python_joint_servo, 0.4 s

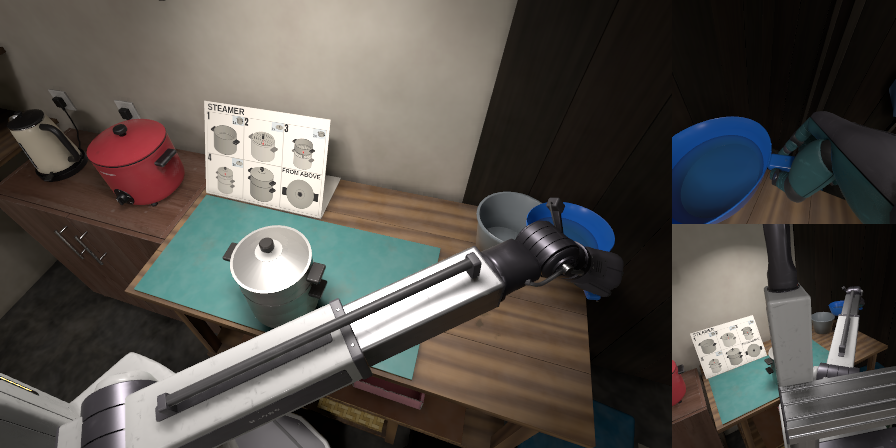R joints 29 99 198 -8 -51 52, 783 -399 241, 49 14 -86, 35 -94 4, 1, tips 15 31 122, 16 62 122, 7 32 70, -8 28 64, -16 31 56. Torso joints 622. Base. Camera 189 -327 889, 46 45 -77, 64 -76 -7
arm.servo_j([0.511, 1.719, 0.198, -0.132, -0.883, 0.911])
arm.gripper.move(0.001)
arm.move_thumb(0.015, 0.031, 0.122)
arm.move_index(0.016, 0.062, 0.122)
arm.move_middle(0.007, 0.032, 0.070)
arm.move_ring(-0.008, 0.028, 0.064)
arm.move_little(-0.016, 0.031, 0.056)
torso.move(0.622)
base.move(0.000, 0.000, 0.000)

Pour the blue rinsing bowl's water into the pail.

arm.servo_j([0.579, 1.715, 0.242, 0.207, -0.900, 0.451])
arm.gripper.move(0.000)
arm.move_thumb(0.022, 0.064, 0.105)
arm.move_index(0.022, 0.030, 0.109)
arm.move_ring(-0.008, 0.029, 0.063)
arm.move_little(-0.016, 0.031, 0.057)
